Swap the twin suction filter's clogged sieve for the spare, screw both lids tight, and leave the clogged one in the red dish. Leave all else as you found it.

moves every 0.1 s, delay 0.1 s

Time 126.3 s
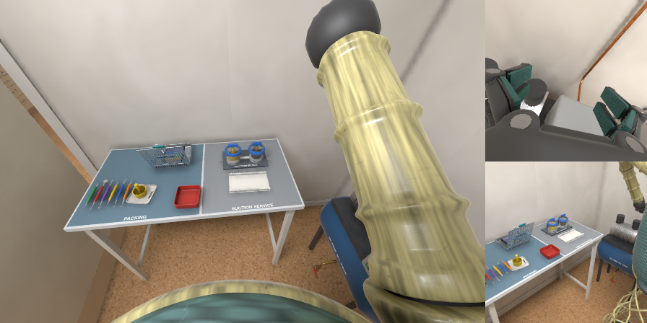C544 R666643339589544511518488402112e545520347

hold
R499500500
R498500502503501501500
R496501504506504502500
R495503507510507503500
R492504510515509504500
R489505513519512505500
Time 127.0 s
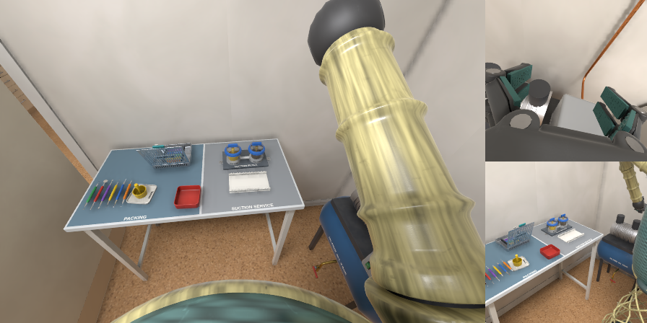C544 R664644340588546510513497401112e546518346

R485506515522514506500
R481506519525516508500e508483491
R478506522528519510500e509482490
R474506525530522511500
R469506528532523513500
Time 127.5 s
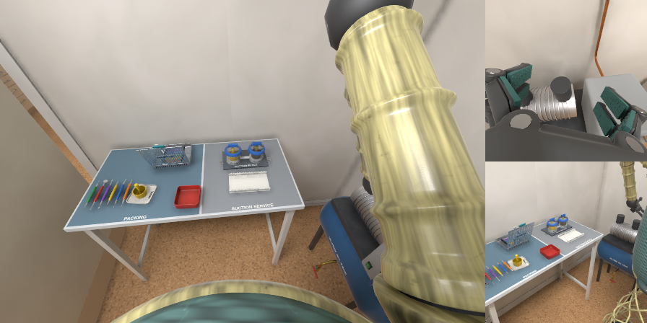C544 R656647350584553507483539410112e550510342

R464504532534525514500
R460502535534527515500
R456499537534529517500
R451495540534530519500
R448491542532530520500
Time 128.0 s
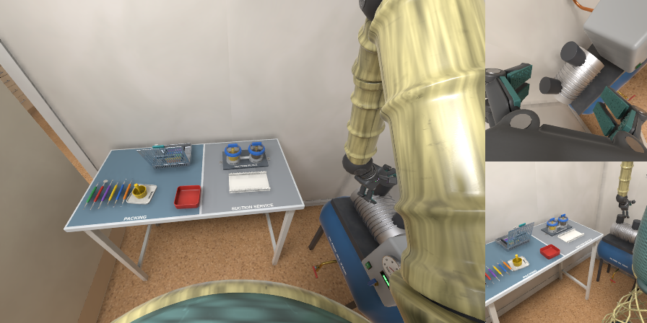C544 R636649367572569507436570468112e557498334

R445486542530530521500
R444482542529530522500e517477478
R443477542527529523500
R444473540524528524500
R446469537521527523500
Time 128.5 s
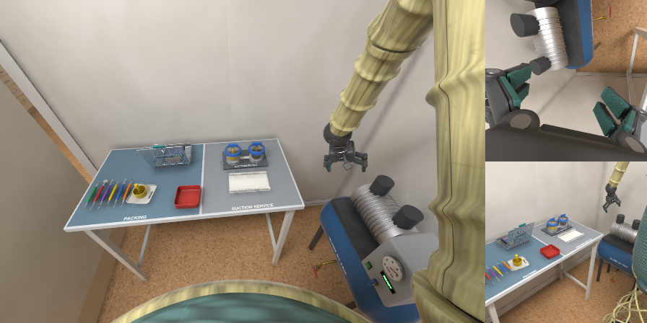C544 R606641390548586517419536546112e564486323

R449468533518524522500
R453468529516521521500
R459468526513519519500
R465471521510516517500e515490486
R471476517508512514500e513492489
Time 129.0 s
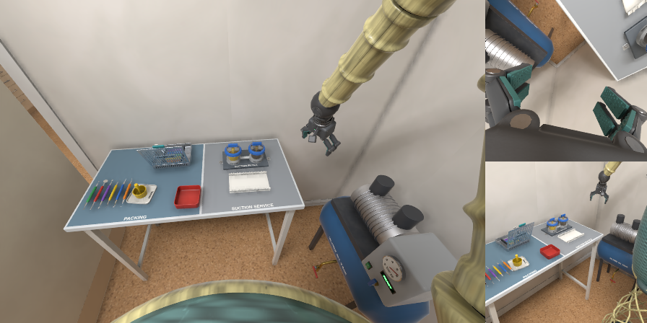C544 R580624408523592531445486582112e569478313

R479481512506509511500e509494491
R486486508504506508500e506496494
R492493504502503504500e505498497
R497498501501501501500e503500499
Re501500499
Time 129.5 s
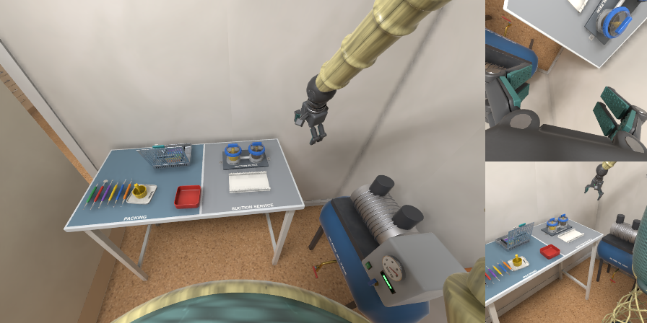C544 R569615414513592537463470588112e572475309

hold
hold
R496496503500501501500
R491494507499503501500
R483495513497507502500
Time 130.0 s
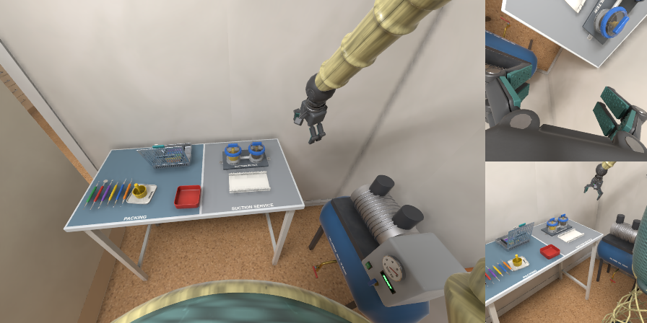C544 R568614415512592537464469588112e573475309

R476500517496511504500
R473507520495514505500
R473513521494515505500
R471519522494516505500
R469523523494517506500e483530531
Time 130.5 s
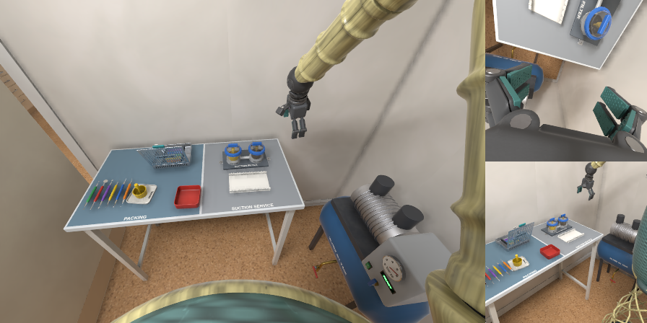C544 R556617425513596526488476596112e567482318

R466526524494517506500e484534533
R467528526495517506500e483537532
R468528525495517506500e482538530
R469527523495516506500e484539528
R471526521495516505500e486538525
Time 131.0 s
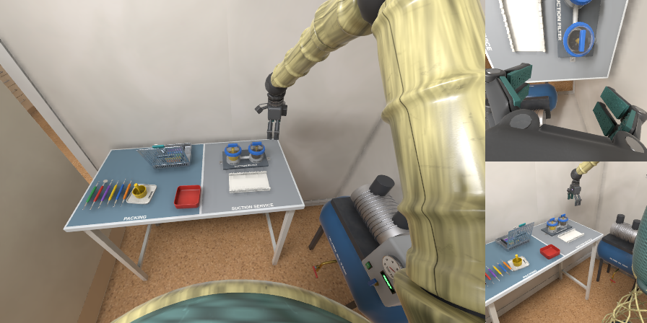C544 R538632438508599511522488597112e557501336

R474527519495516505500e488539524
R476529518496513505500
R479531516497511504500
R485526511498508503500
R490518507499504502500
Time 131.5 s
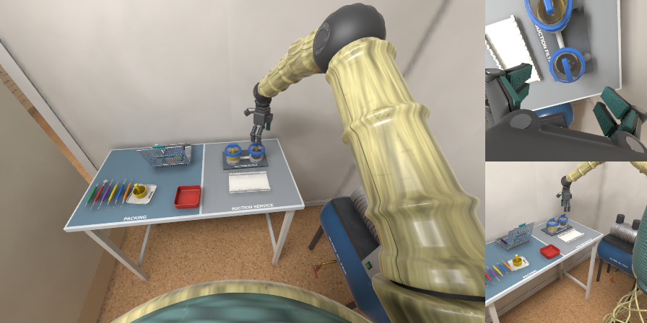C544 R525648448501600500547499588112e550523348

R496508503500502501500
hold
hold
hold
R499507500
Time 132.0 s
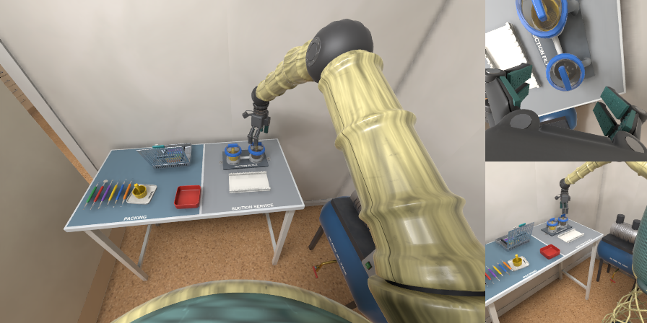C544 R523651449500600500549500587112e548528351

R497515500
R496526499
R496531499
R498529499
R499521500
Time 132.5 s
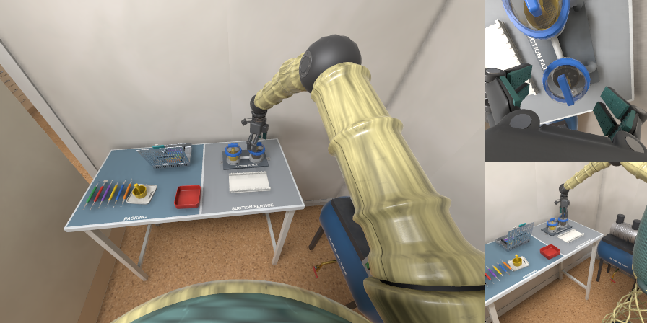C544 R521663449500600500549500587112e547535353

R500513500
R500507499e504505502
hold
R500500500
hold
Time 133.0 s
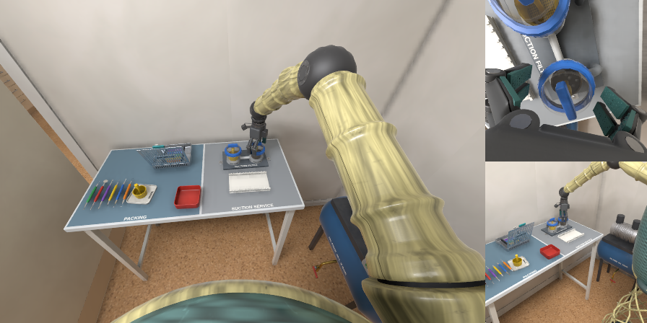C544 R522668449500600500549500587112e547539354

R499499500500500500460
R499500500500500500460
R500500500500500500460
R500500499500500500460
R500500499500500500490
R500500499500500500490
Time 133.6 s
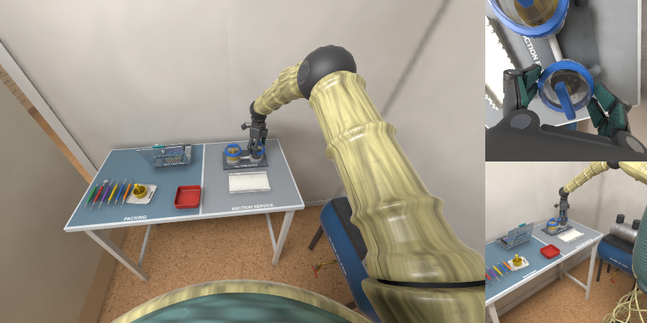C544 R521668449500600500549500587090e547539354

R500500499500495500490
R500500499500487500500
R500500499500473500500
R500500499500458500500
R500500499500450500500
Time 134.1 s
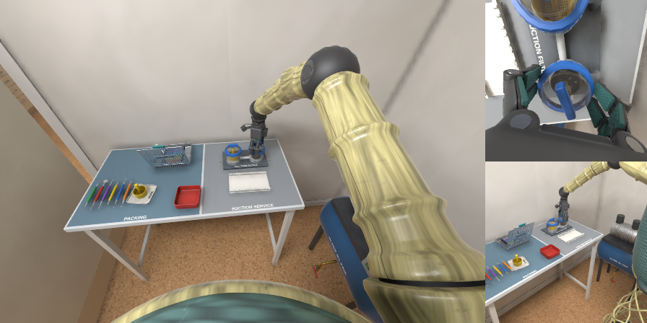C544 R521668449500600500524500597090e549540355

R500500499500447500500e523507503
R500500500500448500500
R500500500500448500500
R500501500500448500500e521510502
R500501500500449500500
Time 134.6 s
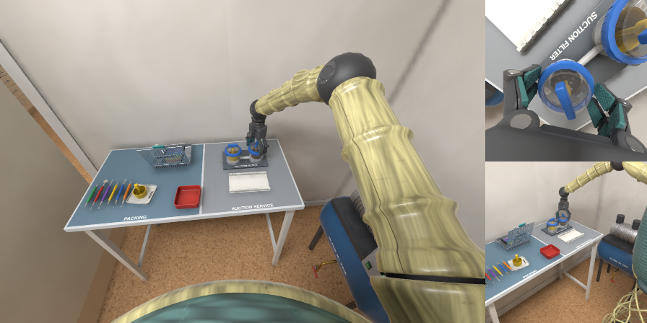C544 R521668449500600500433500574090e559543356

R500501500501449500500
R499501500501449500500e518510501
R499501500500448499500
R499501500500448499500
R499501500500449500500e515512501
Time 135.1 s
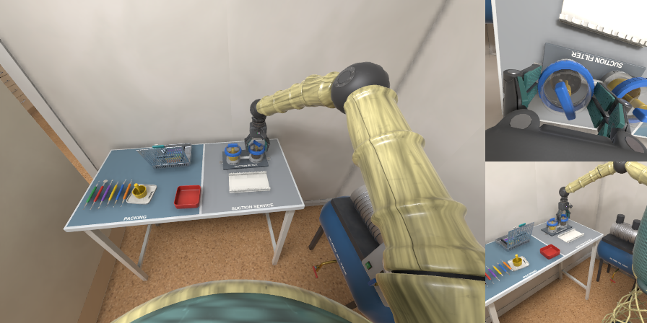C544 R521667449500600500401500487090e569548357

R499501500501449499500
R499501500501448499500
R498501500501448500500e512512501
R498501500501449500500
R498501500501449500500
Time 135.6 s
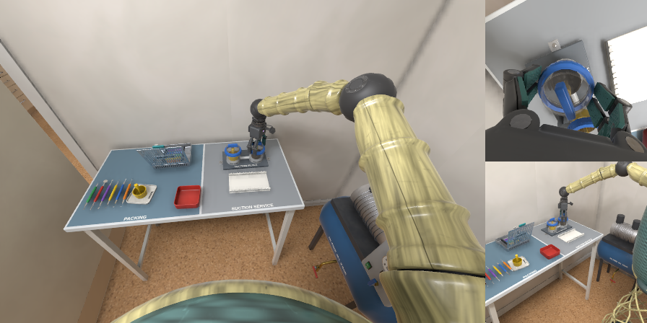C544 R522667449499600499455499411090e576554357

R498501500501449500500e510511500
R498501500501448500500
R498501499501448500500
R498501499501448500500e509510500
R498501499501449500500
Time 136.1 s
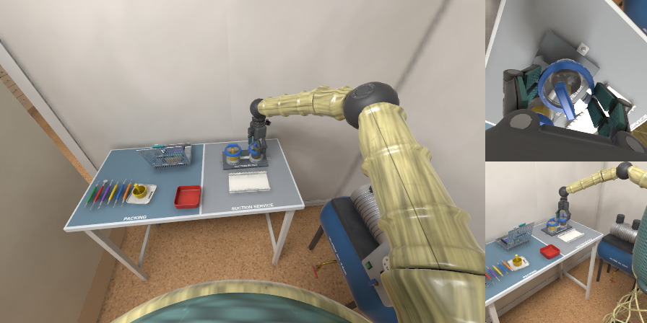C544 R522667449500600499548499412090e581559357

R498501499501449501500
R498501499500448501500e509511499
R498501499500448500500
R498501499500454501500
R498501499500465501500e506507499
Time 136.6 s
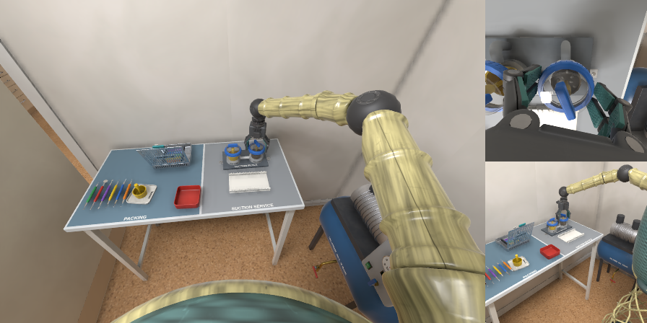C544 R522667449500600500599500489090e585564357

R499501499500478500500
R499501499500490500500
hold
hold
R499501499500500500513
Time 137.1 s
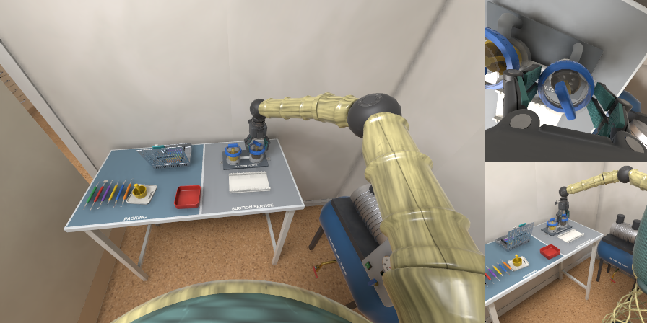C544 R522667449500600500599500517090e586566357

hold
hold
hold
R499500499500502500500
R500500499500511500500
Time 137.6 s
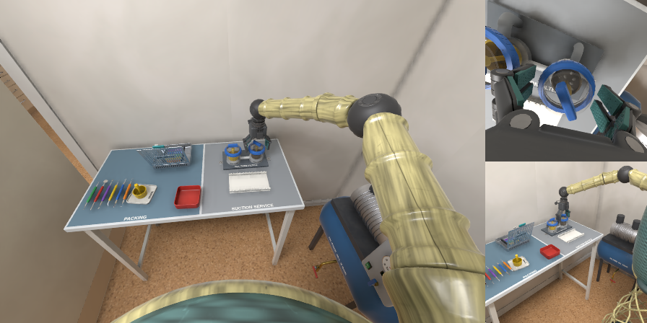C544 R521668449500600500599500517104e586566357

R500499500500523501500
R500499500500536501500e498497501
R499499500500546500500
R500500500500551500500
R499499500500552500500e494492500
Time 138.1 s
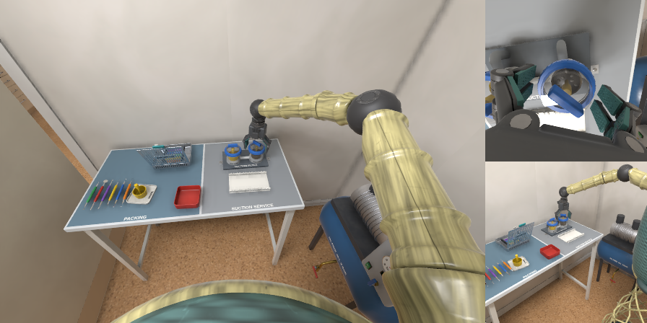C544 R521668449500600500591500458104e585564357

R500500499499552500500
R500499500500551501500
R500499501500551500500e493490499
R500500499500551500500
R500500499500552500500
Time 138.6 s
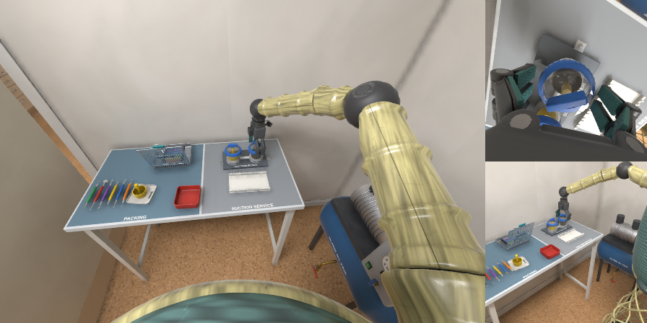C544 R521667449500600500516500401104e581558357

R500499500500552501500e492490500
R499499500499551501500
R500500500499551500500e490493500
R500499500500551500500
R499499500500552500500
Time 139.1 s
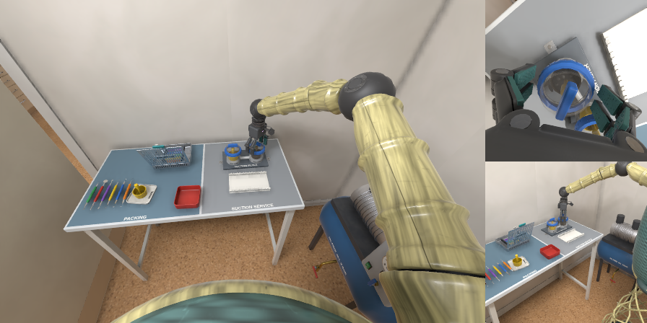C544 R521668449500600500427500432104e576553357

R499499499500552500500
R500500500500551500500e487491499
R500500500500551500500
R500500500500552501500
R500499500500552501500e485490499
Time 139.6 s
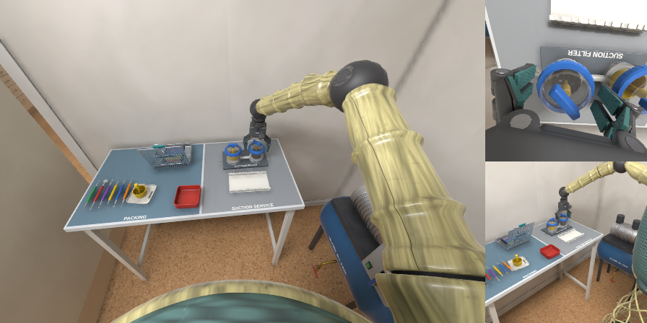C544 R521667449500600500403500523104e568547356

R500499499499549500500
R500500499499540500500
R499500500500529500500
R500499500500516500500e496498500
R500499500
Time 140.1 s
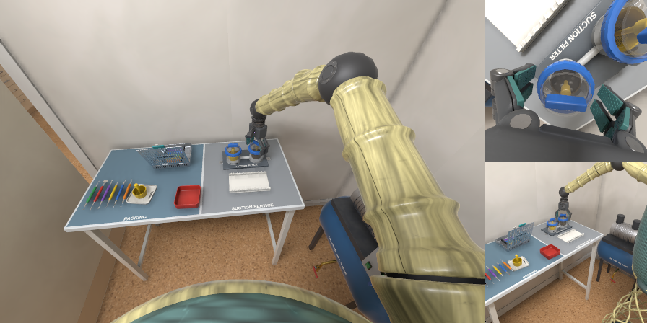C544 R521667449500600500443500582104e560543356

hold
R500500500500499500460
R499499500500499500460
R499499500500500500460
R499500500501500500490
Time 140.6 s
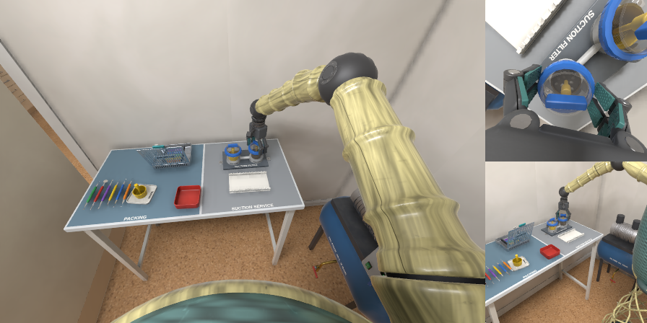C544 R522667449500600500444500583090e560543356

R500500500501498500490
R499500500500489500490
R499500500500478500500
R499499500500464500500
R499499500500453500500e519509501
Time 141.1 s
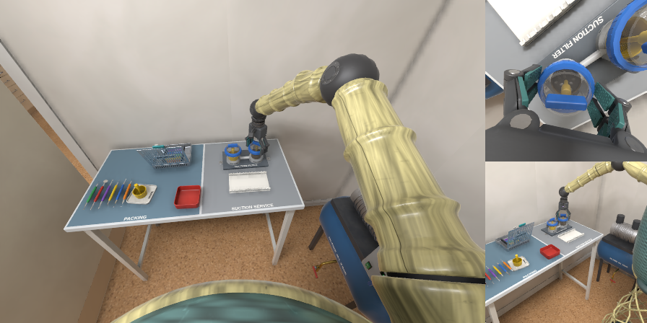C544 R521667449500600500427500568090e561544356

R500499500500449500500
R500499500500448500500
R499499500501448500500e516511502
R499499500501448500500
R499499500501448500500
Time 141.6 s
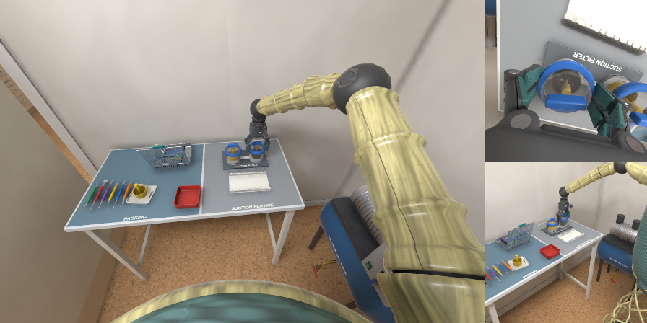C544 R522667449500600500402500479090e571548357

R499499500501449499500e513511501
R499499500501449499500
R499499500501448500500
R499499500501448500500
R499499500501448500500e511510500
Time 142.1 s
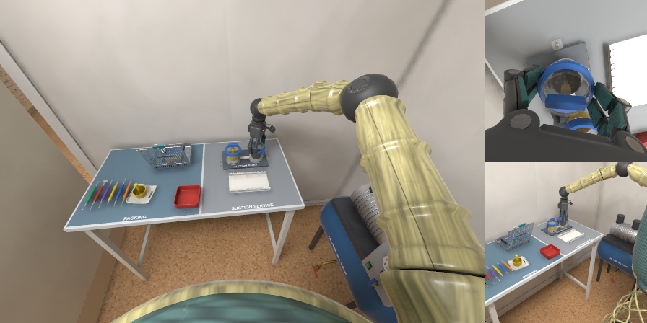C544 R522667449500600499463499407090e577554357

R499499500501449500500
R499499500501448500500
R499499500501448500500e510509499
R499499500501448500500
R499499500501448500500e509509499
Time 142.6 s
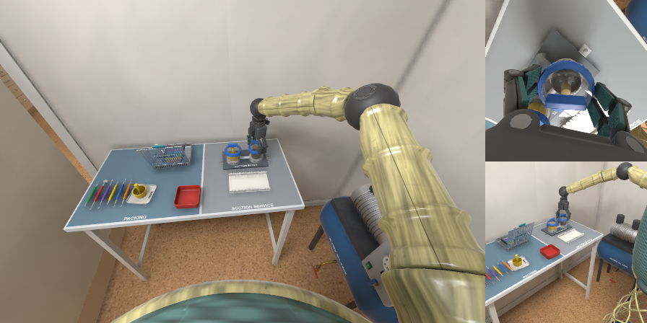C544 R522667449500600499556499417090e582560357

R499499499501449500500
R499499499501449501500
R500499499501450501500e509509500
R500499499500459500500
R500499499500470501500
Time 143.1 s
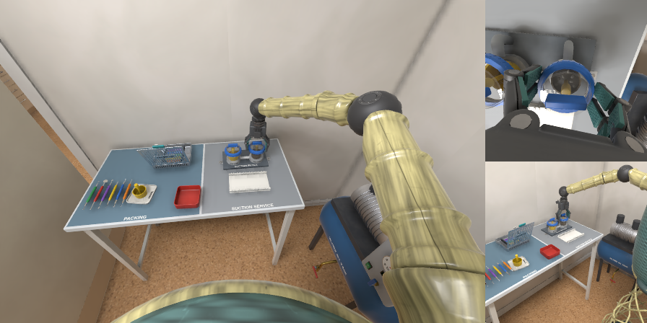C544 R522666449500600500600500497090e586564357

R500497500500484500500
R500496500
R500494500500500500500
R499494499
R500495500
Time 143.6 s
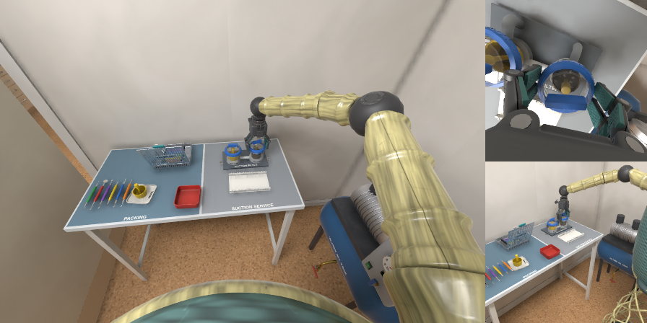C544 R522665449500600500599500517090e587564357

R500498500
hold
hold
R499491499
R498482498e504492498
R493470496e504486497
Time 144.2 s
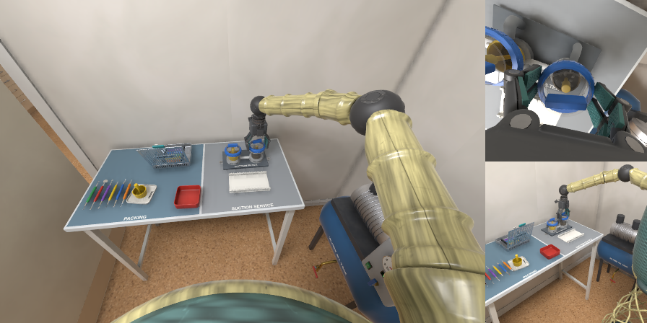C544 R522663449500600500599500517090e587563356

R485463491
R474463486
R465471480
R458482477500501500500e486485500
R454491475e483490501
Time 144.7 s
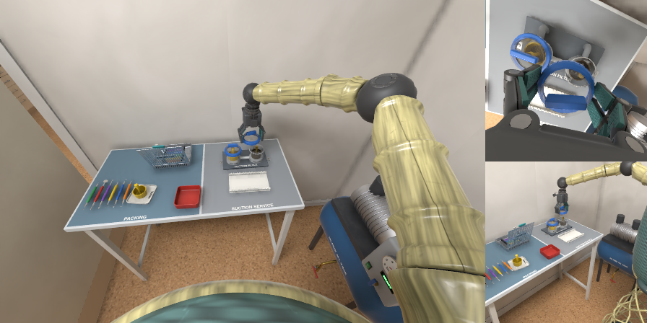C544 R511646443500600500599500517090e585552355

R452499474e479493502
R452502474e476495503
R453507474e475500504
R454512475
R457520477
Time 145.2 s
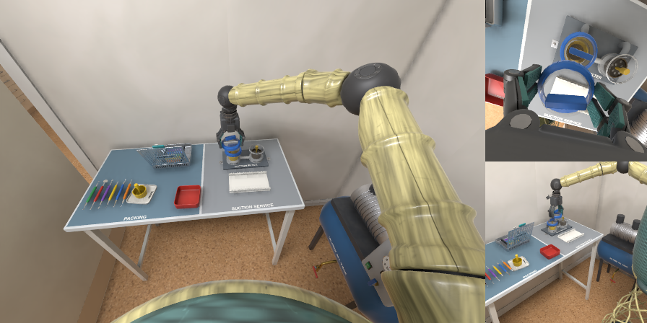C544 R486645430500600500599500516090e574548356

R460526478500501500500
R465533480e475518505
R470540483
R478546488500500501500
R484548491
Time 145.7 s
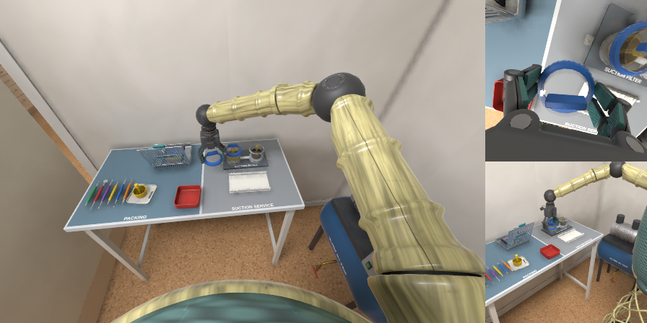C544 R466661419501600500599499515090e559555359

R490546494e488528503
R495540497e491528503
R498530499
R500519500
R500509500
